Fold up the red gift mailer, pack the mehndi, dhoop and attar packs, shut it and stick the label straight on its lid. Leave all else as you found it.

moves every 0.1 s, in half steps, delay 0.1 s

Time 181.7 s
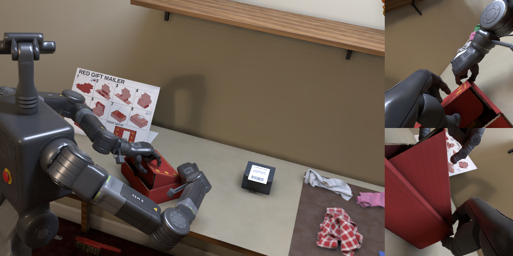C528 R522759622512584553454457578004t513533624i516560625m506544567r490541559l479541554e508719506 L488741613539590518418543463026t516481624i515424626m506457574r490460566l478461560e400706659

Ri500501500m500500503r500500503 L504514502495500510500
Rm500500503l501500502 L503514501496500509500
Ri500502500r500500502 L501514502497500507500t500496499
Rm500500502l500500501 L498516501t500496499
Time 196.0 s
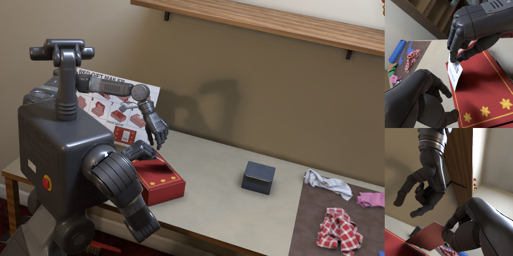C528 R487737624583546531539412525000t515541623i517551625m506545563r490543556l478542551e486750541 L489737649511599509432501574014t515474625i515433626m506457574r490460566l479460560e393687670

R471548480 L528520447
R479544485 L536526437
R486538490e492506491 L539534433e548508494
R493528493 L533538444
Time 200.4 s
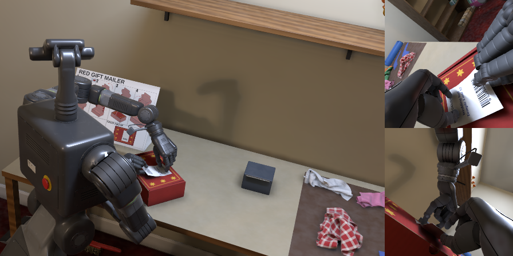C528 R478747619584546530540412525002t515534624i516559625m507543572r490541564l478540558e482752541 L499751632511599509432501574014t515474624i515433625m506457574r490460566l479460560e406693668

R473494449499498503500m500501502r500499501e472524451 L500508500
R491490421499496506500r500499501l500500501e481534413 L499498498
R520490403499490510500e494536374 L489492490
R543494402500484512500e512526353 L476490480t500501500i500500501
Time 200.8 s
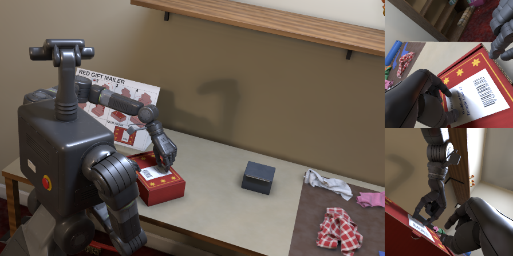C528 R475745605580550533543414527002t515534624i516559625m507543574r490540566l478539559e477758524 L498750631510599509432500574015t515473624i515430625m506457574r490460566l479460560e405693668

R563498404501478513500e549506352 L466496476i500502500
R575502413501476513500t501498500i500502500e586482366 L466506476i500503500
R588500429500476514500t500492500i499508500e608460386 L479516485
R596498442498478515500t500487500i499513500e613442398 L491522494
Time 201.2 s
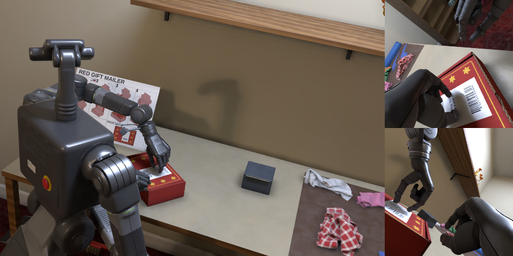C528 R490745587568558545546419535006t515531625i516562625m507544574r490540566l478539559e493755495 L491750627510599510432500574015t515474624i515432626m506457574r490460566l479460560e400692669

R601492465493482516500t500484500i500516500e608432420 L499520498
R606488485491486515500t500483500i500517500e599428443
R611484497488488515500t500484500i500516500e595420455 L499506503i500499500
R610484499486490516500e588412459 L497496502
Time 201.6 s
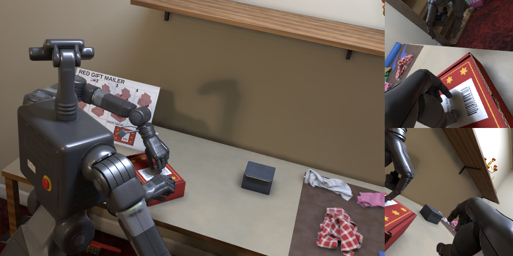C528 R514742582553569549551428547041t515509625i515585625m507544574r490540566l478539559e515739481 L491751627511599509432500574014t515474624i515432626m506457574r490460566l479460560e400693669

R587486500489492512500 L487490494
R558490499494494509500 L472488482
R529498498496496505500 L464498476
L462506477
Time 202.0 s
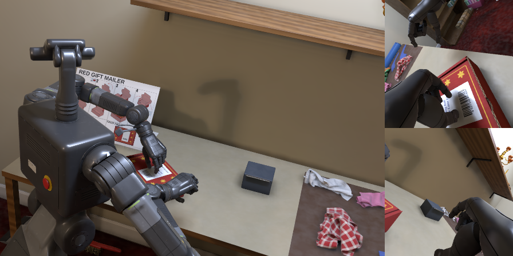C528 R525740582547574547553433552045t515506625i515588625m507544574r490540566l478539559e525727475 L485749623510599510432500574014t515474624i515433625m506457574r490460566l479460560e397692669

L475516483
R498502501 L489522493
L499520498
Le503496501
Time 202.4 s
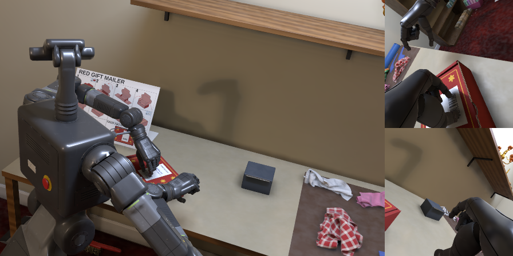C528 R525740582547574547553433552045t515506625i515588625m507544574r490540566l478539559e525727475 L483751621511599509432500574014t515474624i515433625m506457574r490460566l479460560e394693669

L499504503
L499492503t500502500i500497500
L496468505500498500500t500507500i500491500
R500502500 L492444510t500513500i500487500
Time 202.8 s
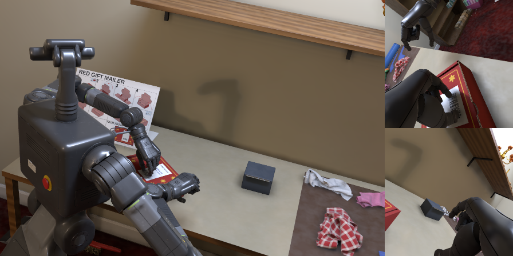C528 R525740582547574547553433552045t515506625i515588625m507544574r490540566l478539559e525727475 L483748622510599510432500573019t515476624i515430625m506457574r490460566l479460560e394691670

L475442535496496500500t500515500i500485500
L456458565492492503500
L445472586489490502500
L441480591489490502500
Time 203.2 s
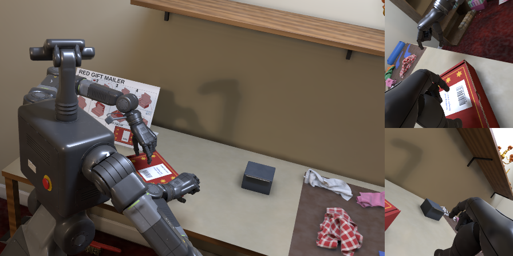C528 R525740582547574547553433552045t515506625i515588625m507544574r490540566l478539559e525727475 L475738634509599505428503570040t514491624i515415625m506457574r490460566l479460560e380686669

L442484588489490502500
L443484590490490504500e432484486
L443486590490490504500
L443484590492490503500
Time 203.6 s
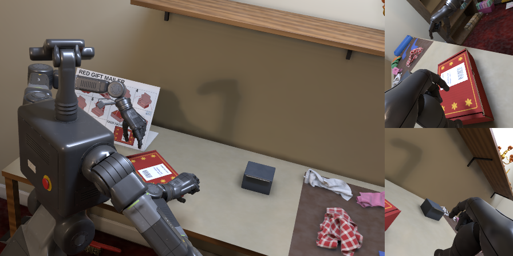C528 R525740582547574547553433552045t515506625i515588625m507544574r490540566l478539559e525727476 L463734653508600499423507564041t514491624i515415625m506457574r490460566l479460560e366684666

L453488572492492503500
L468492551
L484498527498498501500
hold
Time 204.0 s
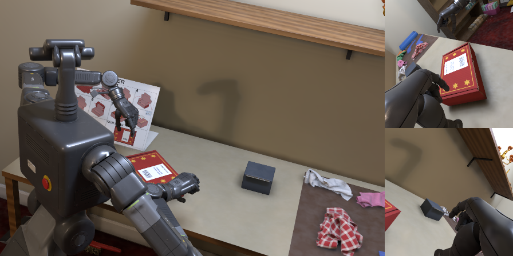C528 R525740582547574547553433552045t515506625i515588625m507544574r490540566l478539559e525727475 L455732664507600495421509561041t514491624i515415625m506457574r490460566l479460560e360683665

hold
hold
hold
hold
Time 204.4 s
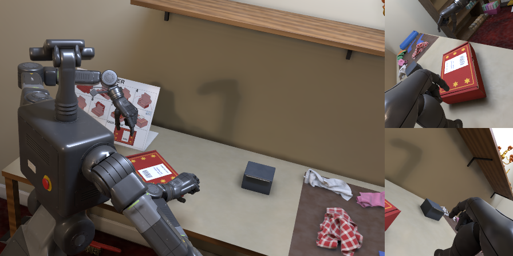C528 R525740582547574547553433552045t515506625i515588625m507544574r490540566l478539559e525727476 L455732664507600495421509560041t514491624i515415625m506457574r490460566l479460560e360683664

R500504500
hold
hold
hold
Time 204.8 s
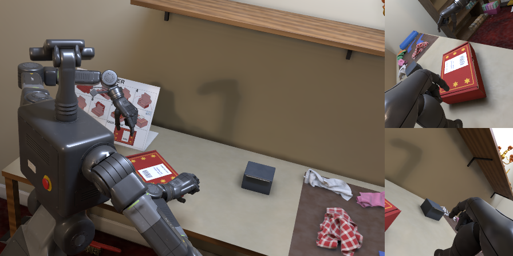C528 R525740582547574547553433552045t515506625i515588625m507544574r490540566l478539559e525727476 L455732664507600495421509560041t514491624i515415625m506457574r490460566l479460560e360683665

done
